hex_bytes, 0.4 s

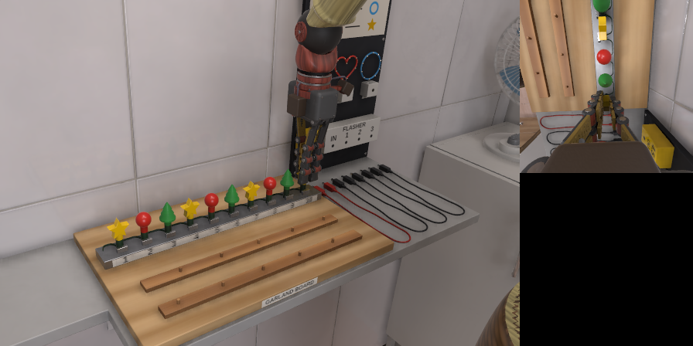R 111 437 892, 0 100 -1, -57 0 82, 11. Camera 518, 2 45 89, 100 -5 0

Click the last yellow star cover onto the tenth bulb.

7F87EF7E880D802800C4F
